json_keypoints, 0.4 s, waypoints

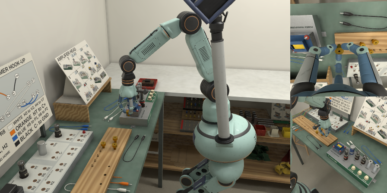R 371 200 998, 0 1 -100, 43 91 1, 17, tips 0 -14 146, 14 8 145, -17 10 146. Base. Camera -87 1375 1668, 27 -86 -42, -96 -29 -1
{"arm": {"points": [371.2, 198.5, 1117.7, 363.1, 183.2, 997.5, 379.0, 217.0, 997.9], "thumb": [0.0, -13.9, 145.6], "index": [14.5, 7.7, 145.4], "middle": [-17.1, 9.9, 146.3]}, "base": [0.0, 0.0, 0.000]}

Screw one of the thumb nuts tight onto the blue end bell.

{"arm": {"points": [368.8, 105.0, 1117.7, 364.1, 95.0, 997.7, 373.6, 115.5, 997.7], "thumb": [0.0, -3.0, 140.2], "index": [0.3, 0.7, 137.9], "middle": [-1.4, 0.6, 137.9]}, "base": [-0.1, -0.1, -0.001]}
